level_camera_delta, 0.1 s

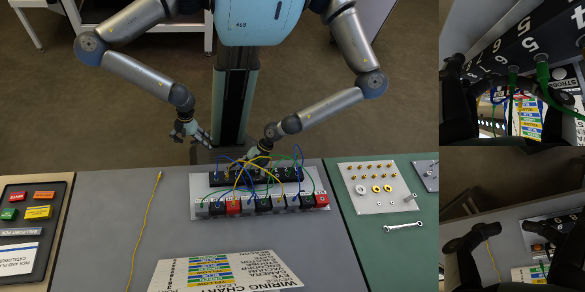R -89 931 644, -1 100 -9, 100 0 -8, 28, tips 0 -24 129, 23 102 129, 0 22 131, -23 102 129. L 166 994 527, -35 86 -37, 77 4 -64, 7, tips 0 14 128, 23 -77 146, 0 -10 130, -23 -79 145. Base. Camera 1049, 4 83 56, 100 -5 0

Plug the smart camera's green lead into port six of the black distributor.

R500500500t500500500i500500500m500500500r500500500 L499499500500500500493t500484491i500499500m500526480r500499500 B500500500
